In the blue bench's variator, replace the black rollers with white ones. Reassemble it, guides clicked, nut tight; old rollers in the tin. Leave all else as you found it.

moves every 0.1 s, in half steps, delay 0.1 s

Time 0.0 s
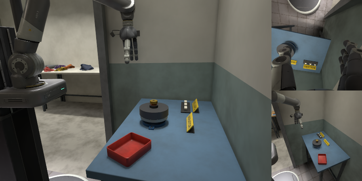C515 R490520500500600500511500599152t500408676i530590678m500590678r470590678e402428460

hold
B503500495
B511500481
B520499464
R506502494 B528499449
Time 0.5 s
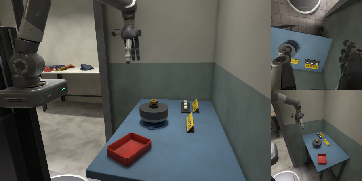C515 R499520488500600500518500598152t500408676i530590678m500590678r470590678e407428457

B533498441
B535498437
R501500498 B533498441
B529499450
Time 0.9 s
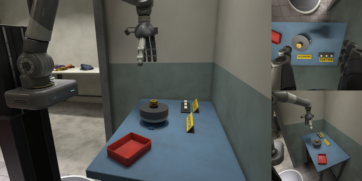C515 R516520460500600500534500594152t500408676i530590678m500590678r470590678e421428444

B521499464
R496498505 B510500481
hold
R496498507
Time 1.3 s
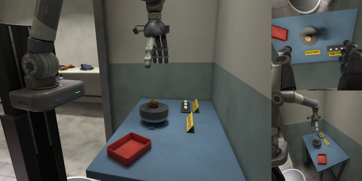C515 R521520449500600500541500591152t500408676i530590678m500590678r470590678e425428438

hold
hold
hold
hold
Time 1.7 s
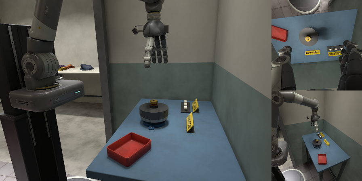C515 R521520449500600500541500591152t500408676i530590678m500590678r470590678e425428439

hold
hold
Ri500503499r500503499
Ri500513494r500513494
Ri500520490r500520490
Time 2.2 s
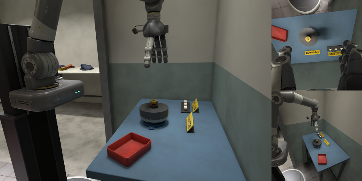C515 R521520449500600500541500591152t500408676i530592678m500590678r470592678e425428439

Ri500528482r500528482
Ri500522485r500522485
Ri500515489r500515489
Ri500507494r500507494
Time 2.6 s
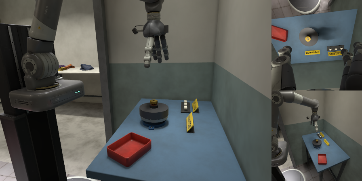C515 R521520449500600500541500591152t500407676i530622659m500590678r470622659e425428439

hold
Rt500501500i500501499m500499500r500501499
R501504498500508500500t500509500m500491500
R499508496500520500500t500512500m500488500
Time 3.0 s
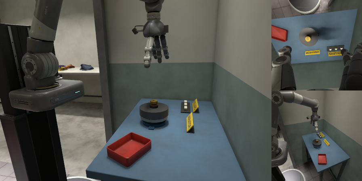C515 R521520449500600500543500590152t500410676i530622660m500587679r470622660e425428439

R498518493500538500500t500511500m500489500
R499526489500558500500t500509499m500490499
R499532485500570500500t500508499m500489499
R499534485500576500500t500507500m500489500
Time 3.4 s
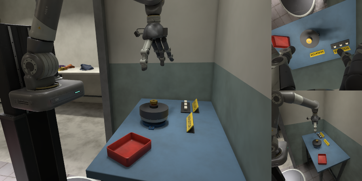C515 R521526447500600500575500566126t500423676i530622659m500572678r470622659e426429439

R497534484500578500500t500507500m500488500
R497534484500576500500t500507500m500487500
R499534485500576500500t500508500m500488500
R499536485500578500500t500508500m500488500
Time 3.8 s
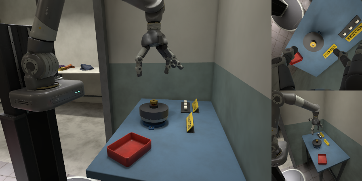C515 R520533443499600500599501512104t500431676i530623659m500557678r470622659e428429440

R497536482500576500500t500508499m500488500
R497534484499576497500t500509500m500488500
R497534484499578497500t500509500m500488500
R497534484500578500500t500510500m500488500
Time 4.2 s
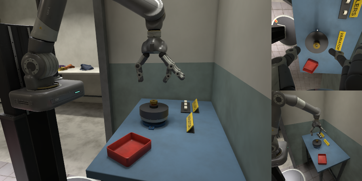C515 R520541440500600500588500453081t500439676i530623659m500544678r470622659e430430440

R497534484500576500500t500510500m500489500
R497536484500576500500t500510500m500495500
R496534486500576500500t500511500m500496500
R498532487500574500500t500512500
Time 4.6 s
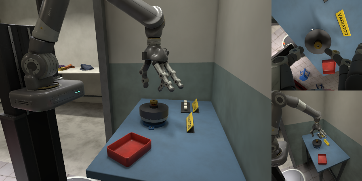C515 R519548437499600500553500415063t500449676i530623659m500535678r470622659e433432442

R497526489498560499500t500512500m500498500
R497518491499542497500t500512500
R499510496501522498500t500509498i500500499m500484496r500501499
Rt500504500i500502498m500499500r500502498
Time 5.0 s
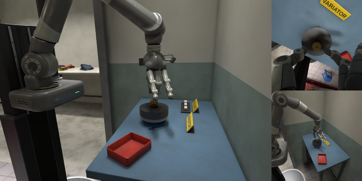C515 R519554434500600500514500401044t500463676i530622659m500531678r470622659e435433443

Rt500508498i500502498m500490497r500501499
Rt500501501i500505496m500508502r500504496
R498498499500500500500m500506501r500504496
R498500499500516500500t500498501i500504496
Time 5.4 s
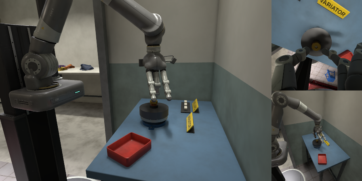C515 R519554434500600500514500401040t500467676i530623658m500529677r470622660e435433443

R500504500500538500500r500504496
R500506500500562500500i500501499
R498506499500582500500
R497508501500594500500
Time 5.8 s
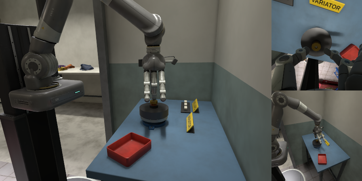C515 R519555434500600500478500402043t500466676i530625656m500532678r470622660e436433445

R497508501499598502500
R497510501499596502500
R497514501498594499500
R497518501498584499500
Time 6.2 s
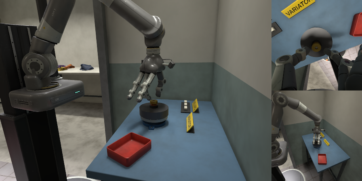C515 R518557435500600500418500443043t500466676i530625656m500532678r470622660e437434449

R499520502500572500500
R500522500500560500500
R500520500500550500500
R500514500500534500500
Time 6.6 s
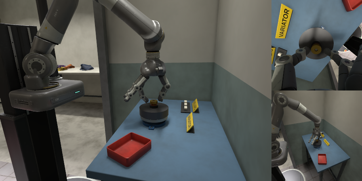C515 R518562435500600500400500497043t500466676i530625656m500532678r470622660e440436453

hold
hold
Rt500501500r500503497
Rt500510500m500491500
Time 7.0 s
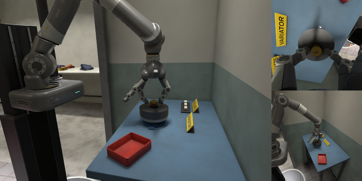C515 R518562435500600500400500503043t500466676i530625656m500532678r470622660e440436454

Rt500505499i500499501m500494499r500503498
Rt500517495i500494505m500476492r500500499
Rt500501500i500499500m500496501r500503497
Rt500502500m500500501
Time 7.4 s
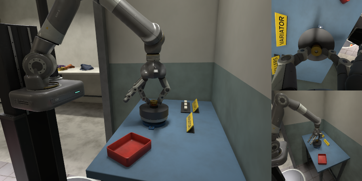C515 R518563435500600500400500503029t500472676i530622659m500524677r470623658e440436454

Rt500516495i500499501m500479493r500498502
Rt500531487i500496504m500459478r500493506
Rt500537482i500493506m500451470
R498498499500472500500t500534483i500492506m500454472r500492506
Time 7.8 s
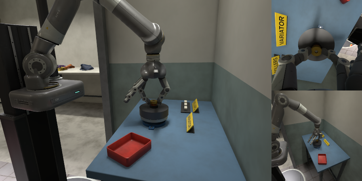C515 R518563435500600500400500503025t500474675i530619661m500522677r470618662e440436454

R498498499500428500500t500534484i500492506m500454473r500492506
R499498497500400500500t500533485i500492505m500455475r500492506
R499498497500390500500i500492505r500492505
R499498497501392498500t500532485i500492505m500456475r500492505
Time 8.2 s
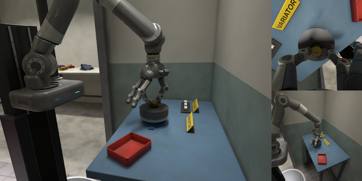C515 R518563435500600500427499432025t500474675i530609669m500522677r470608670e440435449

R499498497501394498500t500532486i500492505r500492505
R501498498500394500500i500492505m500456476r500492504
R501498498500396500500i500492504
R501498498500396500500t500531486i500492504
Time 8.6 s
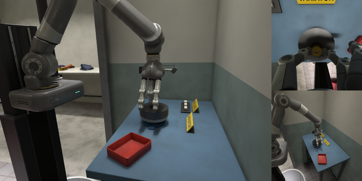C515 R518563435500600500498500400025t500474675i530599674m500522677r470599674e439435444

R501498498500398500500r500496502
R501498498502398501500
R501498498502398501500
R501498498500398500500
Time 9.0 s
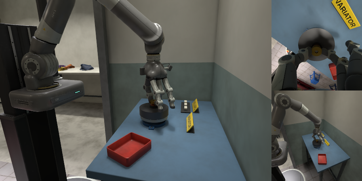C515 R519563435500600500562500422025t500474675i530595676m500522677r470596676e439435439

R500498500500398500500
R500498500502398501500
R500498500502398501500
R500498500500396500500
